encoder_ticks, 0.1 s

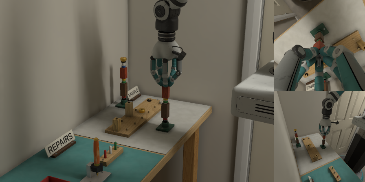R joints 8 23 119 0 39 -15, 512 -62 178, 0 0 -100, 99 13 0, 13, tips 0 -15 147, 14 -5 147, 9 11 147, -9 12 147, -13 -4 147. Torso joints 824. Camera -236 1257 683, 52 -79 -34, -84 -55 0
2137,2304,3397,2046,2491,1877,13,0,-15,147,14,-5,147,9,11,147,-9,12,147,-13,-4,147,824

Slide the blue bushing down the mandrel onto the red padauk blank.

2137,2307,3397,2047,2489,1877,15,0,-15,146,15,-5,146,10,13,146,-10,13,147,-14,-4,147,824
